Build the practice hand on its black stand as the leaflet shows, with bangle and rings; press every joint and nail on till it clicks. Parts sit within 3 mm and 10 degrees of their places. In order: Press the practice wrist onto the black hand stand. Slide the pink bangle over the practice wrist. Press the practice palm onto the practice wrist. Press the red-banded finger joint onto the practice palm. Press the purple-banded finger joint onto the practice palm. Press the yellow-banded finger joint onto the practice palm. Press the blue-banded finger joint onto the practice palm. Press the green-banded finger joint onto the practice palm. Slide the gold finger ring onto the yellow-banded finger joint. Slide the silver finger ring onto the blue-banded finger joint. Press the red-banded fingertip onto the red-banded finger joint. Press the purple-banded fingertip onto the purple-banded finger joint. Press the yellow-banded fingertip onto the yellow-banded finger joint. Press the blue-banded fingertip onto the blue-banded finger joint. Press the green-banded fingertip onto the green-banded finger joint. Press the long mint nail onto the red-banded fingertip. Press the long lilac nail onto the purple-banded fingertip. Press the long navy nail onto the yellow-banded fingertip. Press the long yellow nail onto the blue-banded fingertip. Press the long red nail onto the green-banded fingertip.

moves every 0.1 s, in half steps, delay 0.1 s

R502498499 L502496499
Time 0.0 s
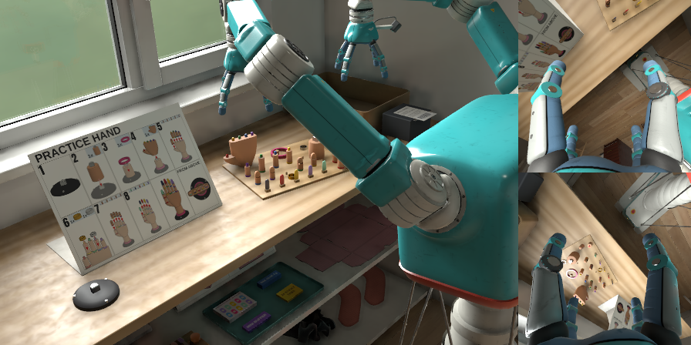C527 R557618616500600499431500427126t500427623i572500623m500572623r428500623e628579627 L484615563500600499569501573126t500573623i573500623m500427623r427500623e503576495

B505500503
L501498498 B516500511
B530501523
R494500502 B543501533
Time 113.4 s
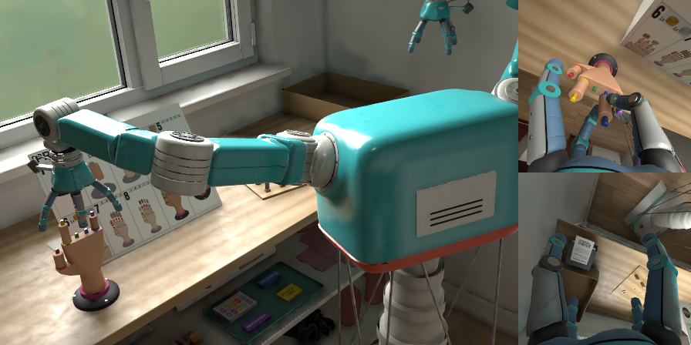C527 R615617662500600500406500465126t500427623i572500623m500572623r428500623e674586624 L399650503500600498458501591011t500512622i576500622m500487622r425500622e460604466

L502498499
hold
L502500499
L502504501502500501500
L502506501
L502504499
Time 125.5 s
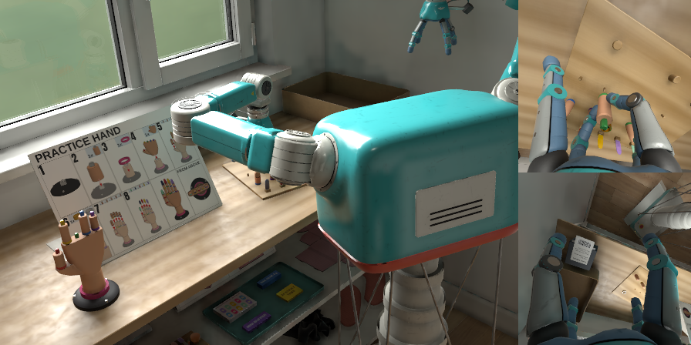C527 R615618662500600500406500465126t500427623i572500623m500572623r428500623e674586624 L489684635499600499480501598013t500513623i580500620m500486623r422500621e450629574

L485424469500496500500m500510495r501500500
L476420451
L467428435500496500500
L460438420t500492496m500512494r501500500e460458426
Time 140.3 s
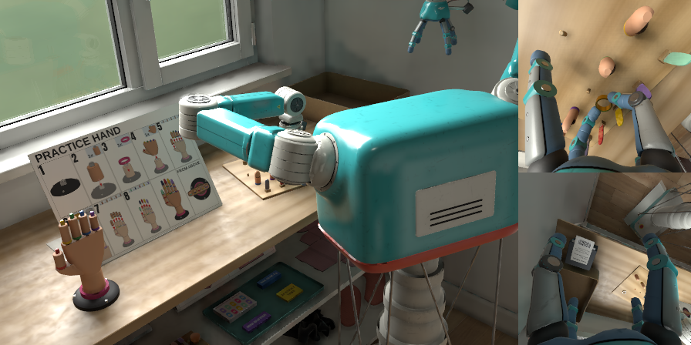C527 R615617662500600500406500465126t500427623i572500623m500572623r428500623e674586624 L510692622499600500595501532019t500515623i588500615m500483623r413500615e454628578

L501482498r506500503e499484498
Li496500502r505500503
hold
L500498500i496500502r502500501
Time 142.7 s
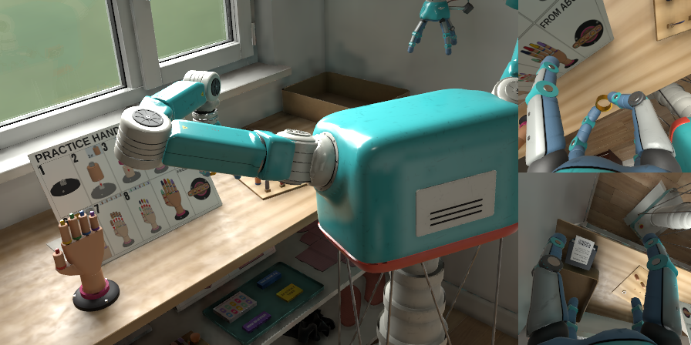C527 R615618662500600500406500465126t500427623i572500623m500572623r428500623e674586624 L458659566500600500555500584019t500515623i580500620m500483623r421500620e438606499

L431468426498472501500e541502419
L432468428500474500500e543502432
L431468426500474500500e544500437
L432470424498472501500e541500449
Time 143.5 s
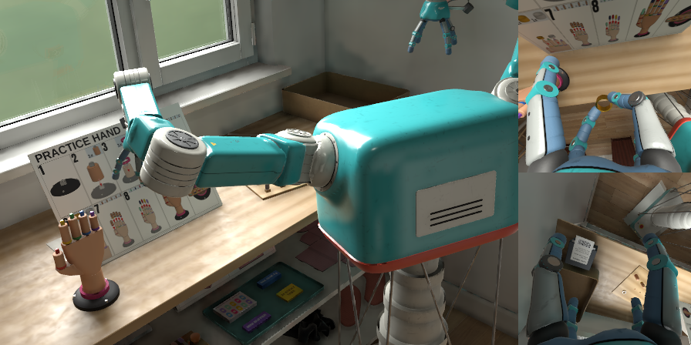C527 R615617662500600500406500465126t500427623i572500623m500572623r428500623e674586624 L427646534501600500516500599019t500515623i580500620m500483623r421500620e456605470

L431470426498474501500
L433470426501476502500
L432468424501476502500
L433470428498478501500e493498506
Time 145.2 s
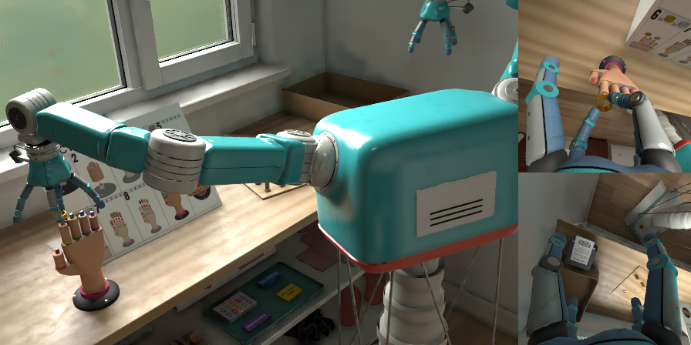C527 R615617662500600500406500465126t500427623i572500623m500572623r428500623e674586624 L391642496501600499476501597019t500515623i580500620m500483623r421500620e457604469

L499510498
L499508498
L499506498
L500506500
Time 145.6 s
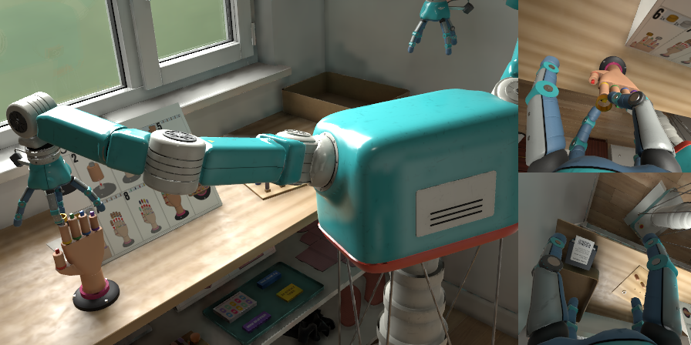C527 R615617662500600500406500465126t500427623i572500623m500572623r428500623e674586624 L391644496501600499476501597019t500515623i580500620m500483623r421500620e457605469

L500506500
L502504499
L502504499500498500500
L502506499
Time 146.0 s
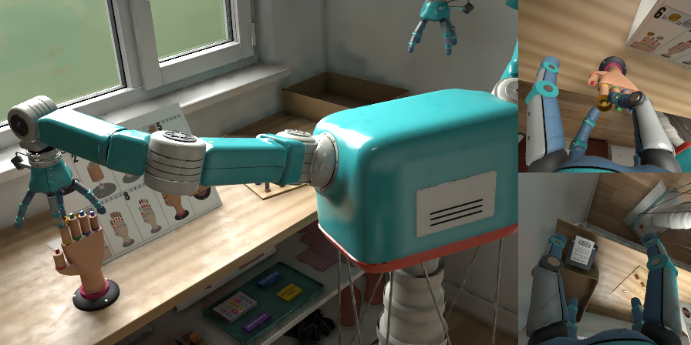C527 R615617662500600500406500465126t500427623i572500623m500572623r428500623e674586624 L391646496500600499476501597019t500515623i580500620m500483623r421500620e457605469

L500506500
L500504500
L500504500
hold
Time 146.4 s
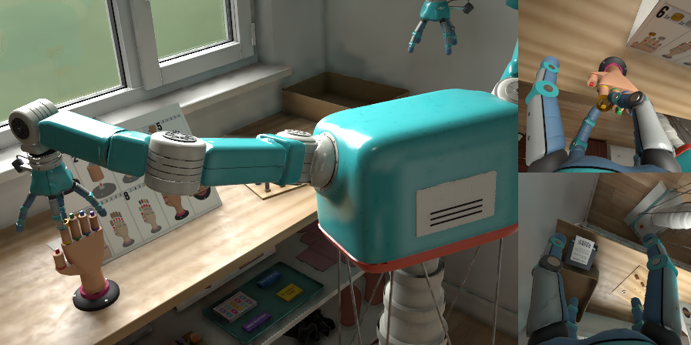C527 R615617662500600500406500465126t500427623i572500623m500572623r428500623e674586624 L391648496501600499475501597019t500515623i580500620m500483623r421500620e457605469

hold
hold
L501510498
L502522499
L500526500
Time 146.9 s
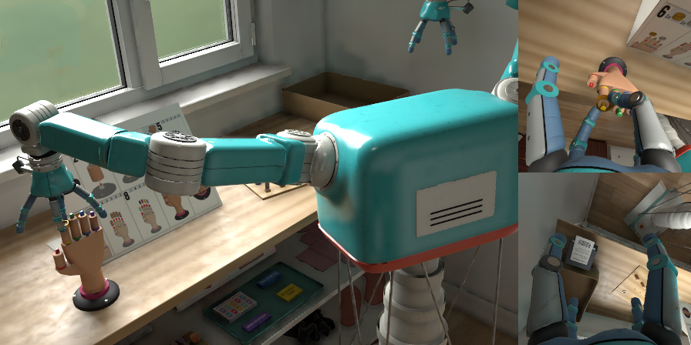C527 R615617662500600500406500465126t500427623i572500623m500572623r428500623e674586624 L392649496501600499475501597019t500515623i580500620m500483623r421500620e457605468

L500526500
L499522498
L499518498
L500514500
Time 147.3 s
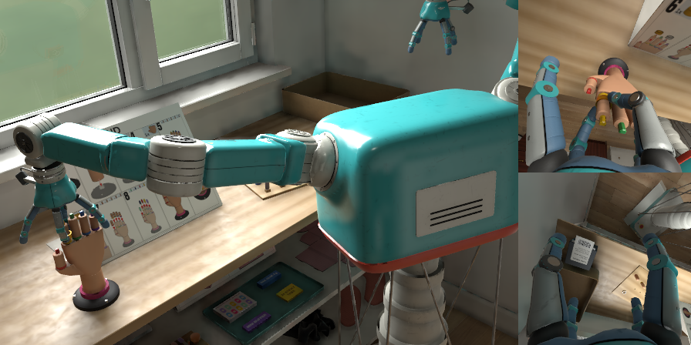C527 R615617662500600500406500465126t500427623i572500623m500572623r428500623e674586624 L392655496501600499475501597019t500515623i580500620m500483623r421500620e458606468

L500510500e501510496
hold
hold
hold
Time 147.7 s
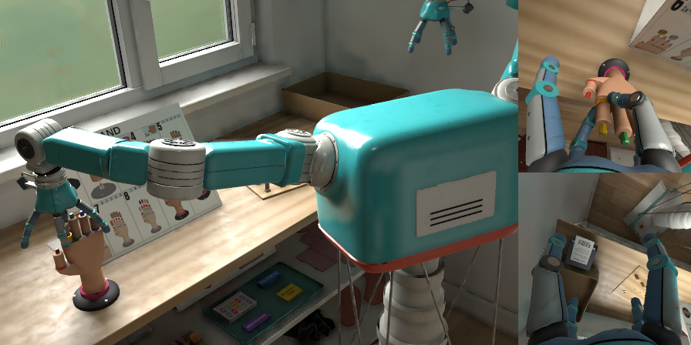C527 R615617662500600500406500465126t500427623i572500623m500572623r428500623e674586624 L391657496501600499475501597019t500515623i580500620m500483623r421500620e457607467

Lt500495498m500506498
Lt500498499m500502499
Lt500501500m500499500
Lt500502500m500498500
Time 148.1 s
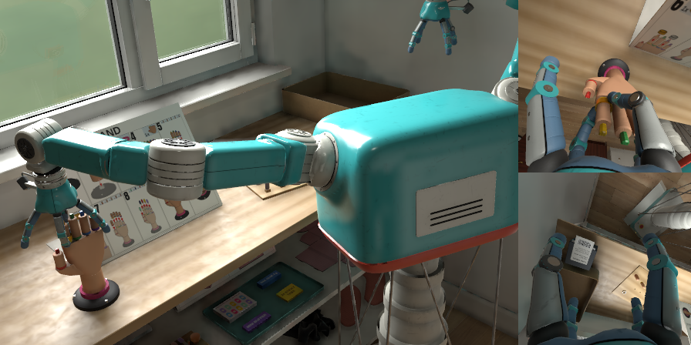C527 R615617662500600500406500465126t500427623i572500623m500572623r428500623e674586624 L391657496500600499475501597019t500515623i580500620m500482623r421500620e457607467

Lt500504500m500497500
Lt500505500m500496500
Lt500506500i508500495m500496500r492500495
Li511500493r487500492
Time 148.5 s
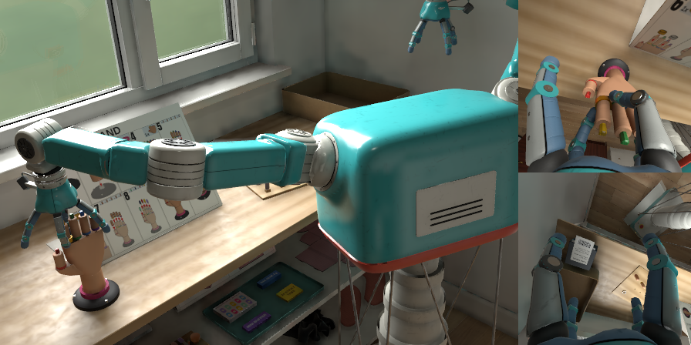C527 R615617662500600500406500465126t500427623i572500623m500572623r428500623e674586624 L391657496500600499475501597026t500519623i580500620m500479623r421500620e457607467

Li511500493r487500491
Li509500494r490500493
Li507500495r494500495
hold
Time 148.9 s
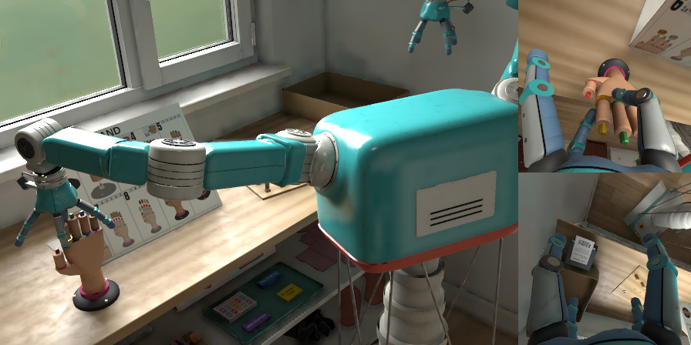C527 R615617662500600500406500465126t500427623i572500623m500572623r428500623e674586624 L391657496500600499475501597033t500523623i591500613m500477623r408500612e457607467

L501496498i502500498r497500498
L501484498i501500499
L499470498
L500460500i502500498
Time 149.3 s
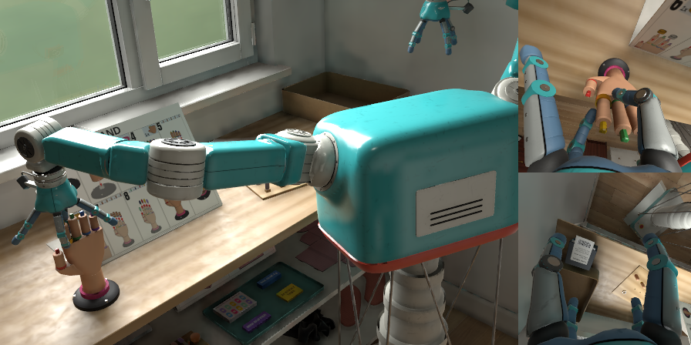C527 R615617662500600500406500465126t500427623i572500623m500572623r428500623e674586624 L392656496501600499475501597033t500523623i595500610m500476623r403500608e457607467

L502454499
L502450499
L503448503
L514446519i503500497
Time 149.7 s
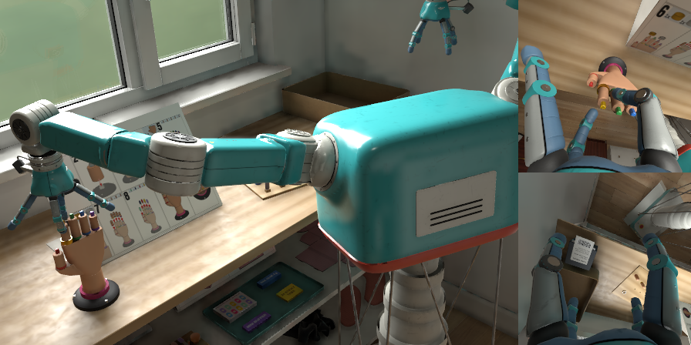C527 R615617662500600500406500465126t500427623i572500623m500572623r428500623e674586624 L392646496500600500475501597033t500523623i594500610m500476623r404500608e457605469

L529446537500498500500
L546464558500496500500e504496499
L556484573500496500500e505504495
L561502580500496500500e501504498
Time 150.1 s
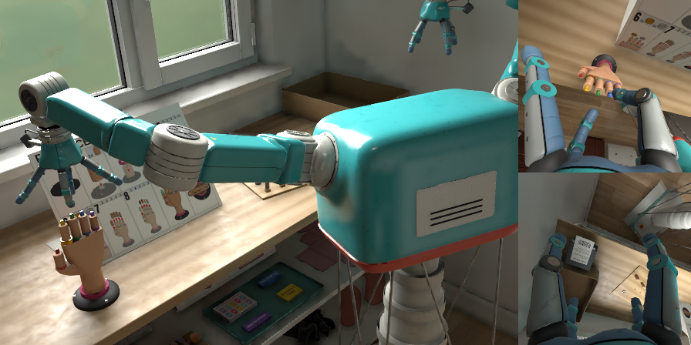C527 R615618662500600500406500465126t500427623i572500623m500572623r428500623e674586624 L398637504500600499474501596033t500523623i594500610m500476623r404500608e458603469

L563512582
L561518582502496499500
L561520582502496499500
L561520580500496500500
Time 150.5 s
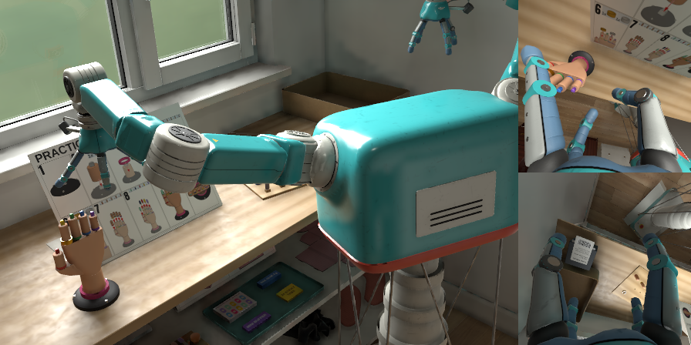C527 R615617662500600500406500465126t500427623i572500623m500572623r428500623e674586624 L411639523500600499471500596033t500523623i594500610m500476623r404500608e457603470

L563520582499494498500
L561520580e470504532
L561522582502496499500e465508537
L561520580502494499500
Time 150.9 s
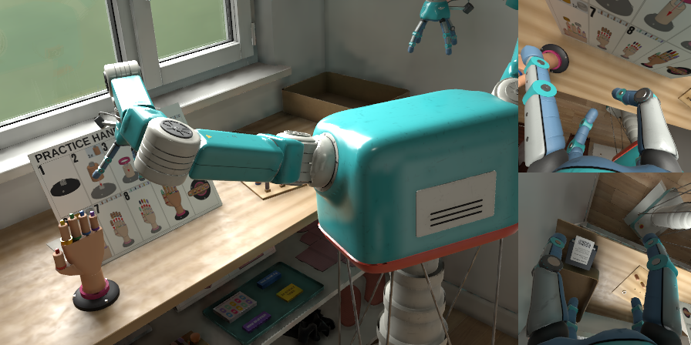C527 R615617662500600500406500465126t500427623i572500623m500572623r428500623e674586624 L425644541500600499468501595033t500523623i594500610m500476623r404500608e452603475

L561520580500494500500
L561520580500496500500
L561522580502496499500
L563522582502494499500
